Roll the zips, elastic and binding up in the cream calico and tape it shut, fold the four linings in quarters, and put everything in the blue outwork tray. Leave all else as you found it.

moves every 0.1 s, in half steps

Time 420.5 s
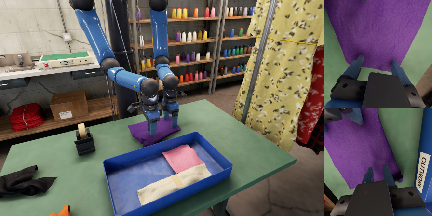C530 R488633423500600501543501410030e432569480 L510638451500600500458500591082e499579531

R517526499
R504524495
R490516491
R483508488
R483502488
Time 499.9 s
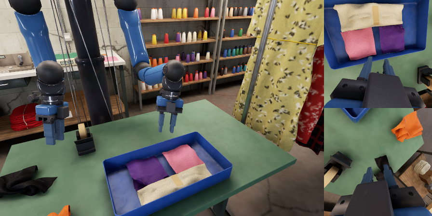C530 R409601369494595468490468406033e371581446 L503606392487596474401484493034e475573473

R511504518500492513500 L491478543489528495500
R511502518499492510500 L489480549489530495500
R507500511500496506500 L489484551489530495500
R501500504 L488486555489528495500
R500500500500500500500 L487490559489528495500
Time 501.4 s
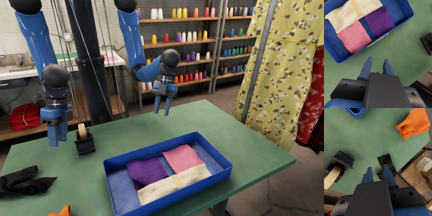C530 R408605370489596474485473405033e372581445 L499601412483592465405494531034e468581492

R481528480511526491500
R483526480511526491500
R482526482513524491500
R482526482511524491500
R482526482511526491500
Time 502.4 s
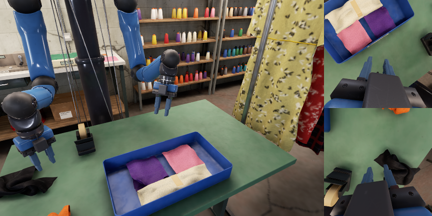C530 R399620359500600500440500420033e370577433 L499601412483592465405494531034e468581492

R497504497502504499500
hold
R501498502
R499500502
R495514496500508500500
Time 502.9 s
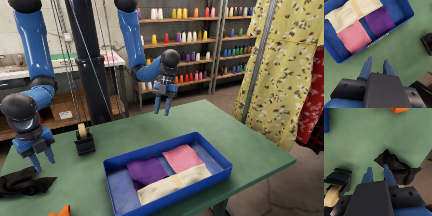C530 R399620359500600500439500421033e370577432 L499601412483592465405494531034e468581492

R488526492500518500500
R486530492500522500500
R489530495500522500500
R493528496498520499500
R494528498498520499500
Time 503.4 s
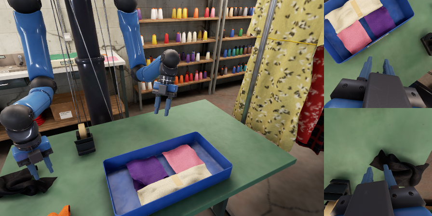C530 R396628357500600500424500434033e369577432 L499601412483592465405494531034e468581492

R496528499500516500500
R496528499500510500500
R498524499500506500500
R499522502500506500500
R499518502
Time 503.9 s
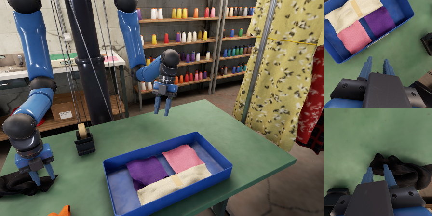C530 R395636357500600500419500441033e369577433 L499601412483592465405494531034e468581492

R500514500
R500510500
R500508500
R500508500
hold
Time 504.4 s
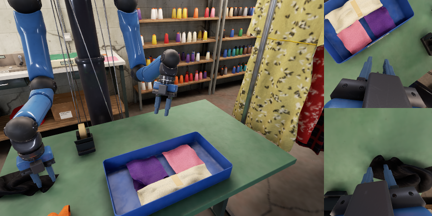C530 R395638357500600500419500441033e369577433 L499601412483592465405494531034e468581492

hold
hold
R500504500499500502500
hold
R499504502499500504500
hold
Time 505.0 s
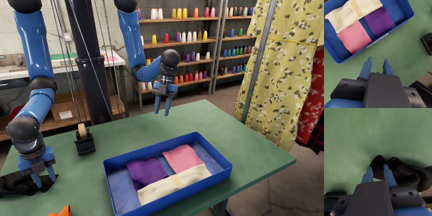C530 R395638357498600498419497442033e369577433 L499601412483592465405494531034e468581492

hold
hold
R499504502502500501495
hold
hold
R500504500500500500500
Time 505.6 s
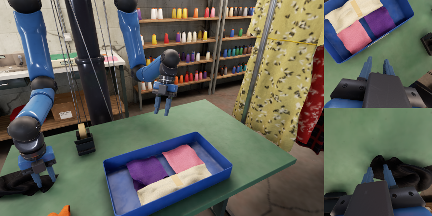C530 R396638357497600499419497442028e369577433 L499601412483592465405494531034e468581492

R499504502500500500495
R499504502
R499504502502500501495
hold
R499504502500500500495
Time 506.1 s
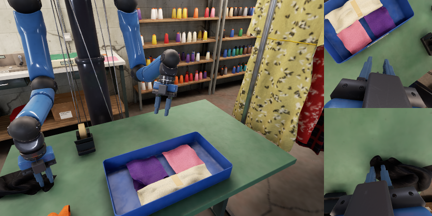C530 R395638357497600498419496442018e369577433 L499601412483592465405494531034e468581492

hold
R499504502502500499496
hold
R499504502500500500497
hold
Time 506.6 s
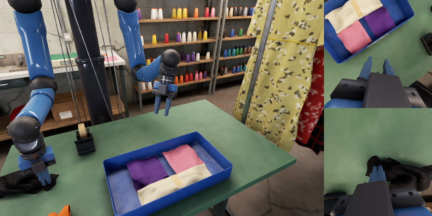C530 R395638357497600498419496442003e369577433 L498601412483592465405494531034e468581492

R501504502502498501497
hold
hold
hold
hold
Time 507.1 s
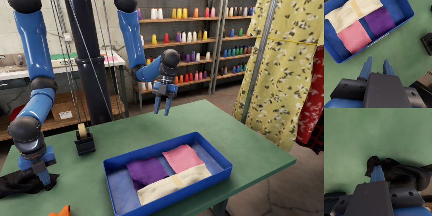C530 R395638357497600498419496441000e369577433 L498601412483592465405494531034e468581492

hold
hold
hold
R501496502501504496510
R501486504501506496507
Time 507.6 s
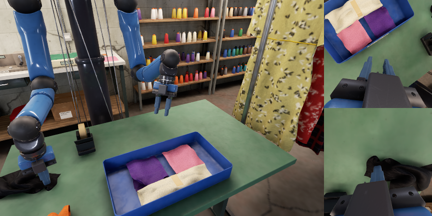C530 R396638357498600498419497442000e369577433 L499601412483592465405494531034e468581492

R501482504503506497500
R501482502503508497511
R501484502501510498500
R501486504501514498515
R500486506500514500500
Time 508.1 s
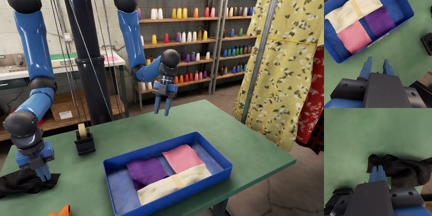C530 R396633358500600500413500450005e369577433 L499601412483592465405494531034e468581492

R499486504500514500521
R500488506500514500500
R500490508500516500507
R500492508500516500500
R498492508500514500500
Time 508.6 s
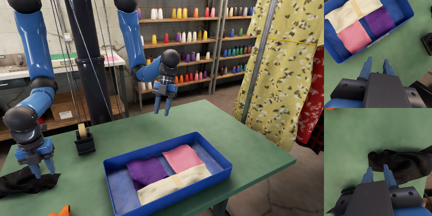C530 R396630360500600500407500463033e368578435 L499601412483592465405494531034e468581492

hold
hold
R499500502
hold
R499502502500502500500
R498508506500508500500
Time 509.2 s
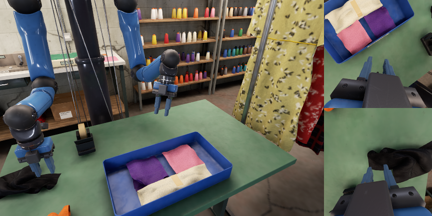C530 R396630361500600500406500466033e368578436 L499601412483592465405494531034e468581492

R499514510500514500500
R499518510500518500500
R500516508500518500500
R498514508500518500500
R498514506500516500500
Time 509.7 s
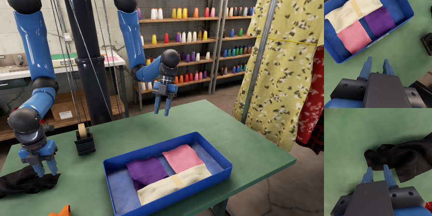C530 R395634363500600500402500482033e367579438 L499601412483592465405494531034e468581492

R499514502500510500500
R500512500
R500510500
R500510500
R500508500
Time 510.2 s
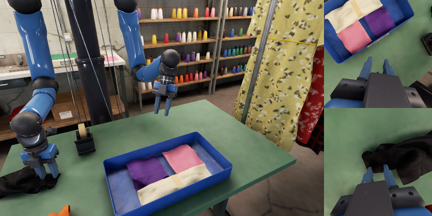C530 R395638363500600500401500486033e367579438 L499601412483592465405494531034e468581492

R500506500
hold
hold
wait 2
R500502500500500500495
hold
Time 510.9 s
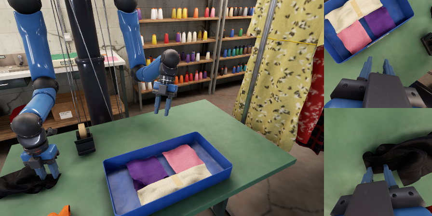C530 R395638363500600500401500486033e367579438 L499601412483592465405494531034e468581492

hold
hold
R499502502500500500495
hold
R499502502500500500495
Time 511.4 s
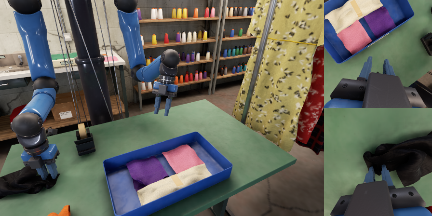C530 R395638363500600499401500486018e367579439 L499601412483592465405494531034e468581492

hold
R500502500502500501495
hold
R500502500501500498496
hold
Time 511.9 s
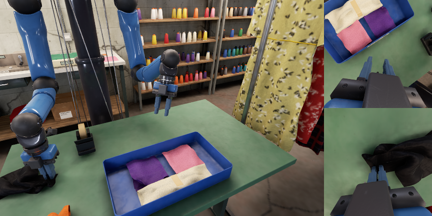C530 R395638363500600500401500486008e367579438 L499601412483592465405494531034e468581492

R499502502500500500497
hold
R500502500500500500497
hold
hold
R500502500502500501504
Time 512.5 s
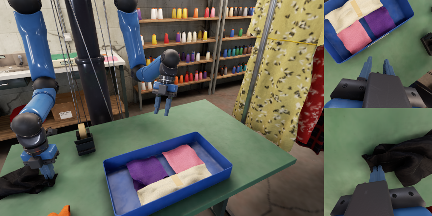C530 R395638363500600499401500486002e367579439 L499601412483592465405494531034e468581492

hold
R500502500500500500500
hold
hold
hold
hold
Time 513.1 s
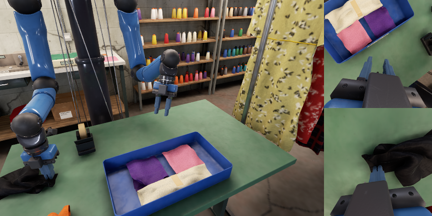C530 R395638363500600500401500486002e367579438 L499601412483592465405494531034e468581492

R500486500497504497500
R499470498494506492500
R499462496492506491500
R499460496492508491500
R499462498492508491500
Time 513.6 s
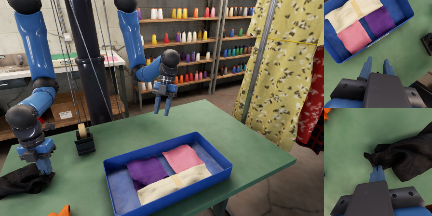C530 R395631362506600494401505491002e365580441 L499601412483592465405494531034e468581492

R499462496493508489500
R501462496493514488500
R501462496494522484500
R501464496495524482500
R501464496497524482500
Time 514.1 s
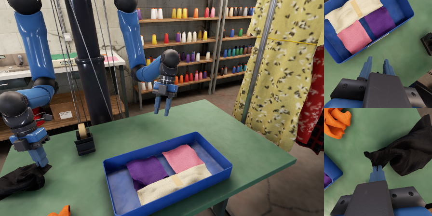C530 R395620361517597486402518506002e363582444 L499601412483592465405494531034e468581492

R501462496497524482500
R504462495495522482500
R504464495495522482500
R502464494498524480500
R502462494498524480500
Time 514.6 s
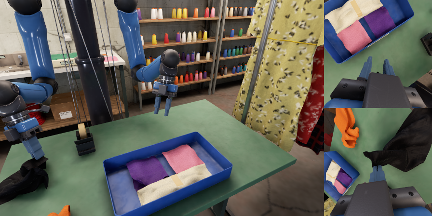C530 R396610360530593477410536527002e361582447 L499601412483592465405494531034e468581492

R502462494495524482500
R503462497495524482500
R503460497497522482500
R503460497503520482500
R505462497510520480500
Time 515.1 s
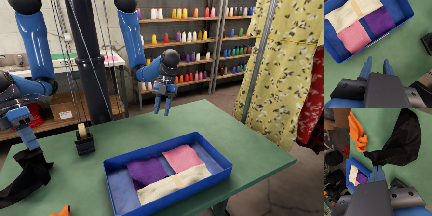C530 R397599359540586468426550544002e360583449 L499601412483592465405494531034e468581492

R505460497511518478500
R505458497513518479500
R506458500513518479500
R508458500513518479500
R509458498510520480500
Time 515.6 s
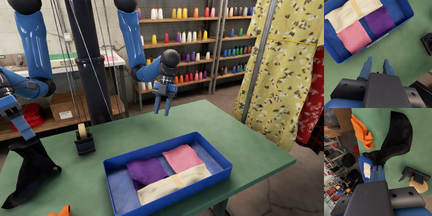C530 R398588359551580470446557562002e359582444 L499601412483592465405494531034e468581492

R507458498510520480500
R507456498513518479500
R509456498513518479500
R509458498513518479500
R509458498511518478500
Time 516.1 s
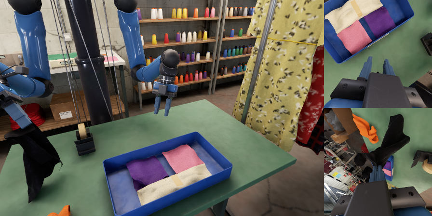C530 R401576358561573468471557576002e359581441 L499601412483592465405494531034e468581492

R511456499511518478500
R511456499513518479500
R511458499518514482500
R512462502521510485500
R516462503523510486500
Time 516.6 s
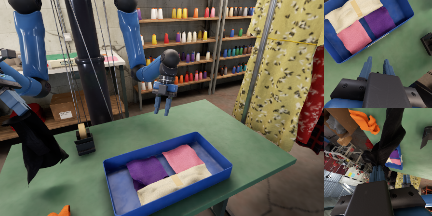C530 R404565358568566469492548587002e359579436 L499601412483592465405494531034e468581492

R518460503525510487500
R520460504525508487500
R522460504525508485500
R524460505525510485500
R525460506523510486500
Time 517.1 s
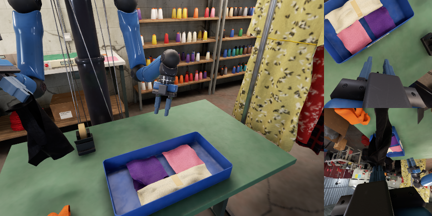C530 R409554359575563478506526596002e360575426 L499601412483592465405494531034e468581492

R527460506523510486500
R527460506525510485500
R529460507525508485500
R527464506523508486500
R516476503513506491500
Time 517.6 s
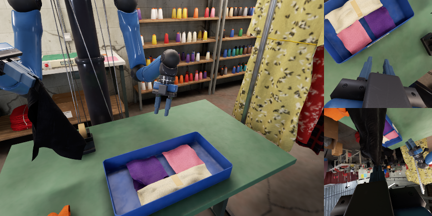C530 R417543361581557485517502599002e363571420 L499601412483592465405494531034e468581492

hold
hold
hold
hold
hold
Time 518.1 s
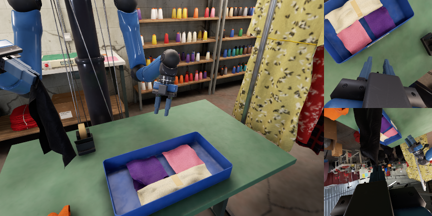C530 R418542361582556485518500598002e363571420 L498601412483592465405494531034e468581492

hold
hold
hold
hold
hold
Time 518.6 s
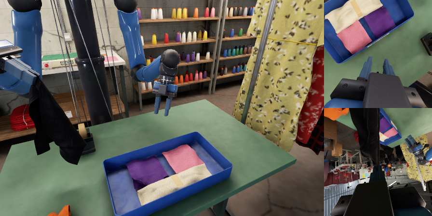C530 R418542361582556485517500598002e363571420 L499601412483592465405494531034e468581492

hold
hold
hold
hold
hold
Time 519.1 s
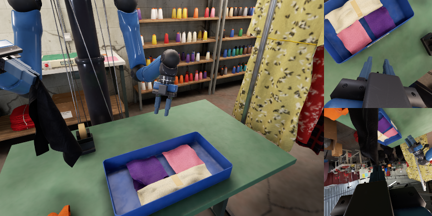C530 R418542361582556485517500598002e363571420 L499601412483592465405494531034e468581492

hold
hold
hold
hold
hold
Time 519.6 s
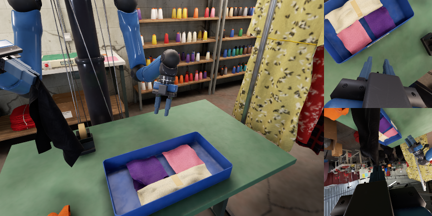C530 R418542361582556485517500598002e363571420 L499601412483592465405494531034e468581492

hold
hold
hold
hold
hold
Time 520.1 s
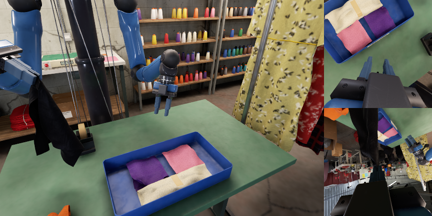C530 R418542361582556485517500598002e363571420 L499601412483592465405494531034e468581492

hold
hold
hold
hold
hold
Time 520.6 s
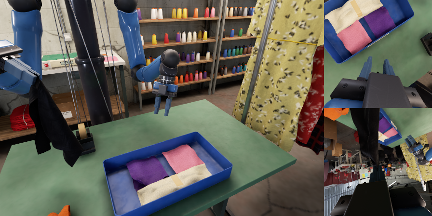C530 R418542361582556485517500598002e363571420 L499601412483592465405494531034e468581492

hold
hold
hold
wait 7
B498505500
B494513500
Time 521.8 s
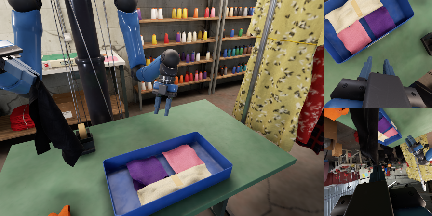C530 R418542361582556485517500598002e363571420 L499601412483592465405494531034e469581493

B490521500
B486528500
B483534500
B481539500
B480543501
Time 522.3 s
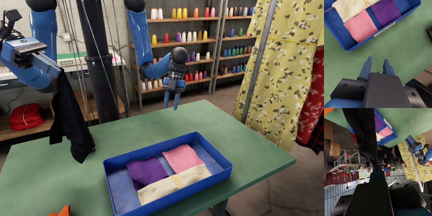C530 R429542375582556485517500598002e375571434 L510601426483592465405494531034e480581507

B479545501
B478545500
B478545500
B479544500
B480540500
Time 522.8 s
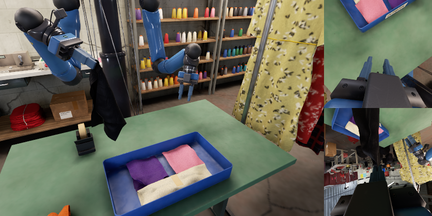C530 R447542397582556485517500598002e392571455 L528601448483592465405494531034e498581528

B482536500
B485531501
B489524500
B492516500
B496509500
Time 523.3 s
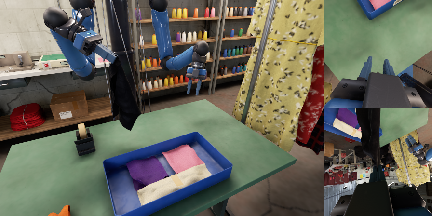C530 R459542411582556485517501598002e403571469 L540601462483592465405494531034e508581542

hold
hold
hold
hold
hold
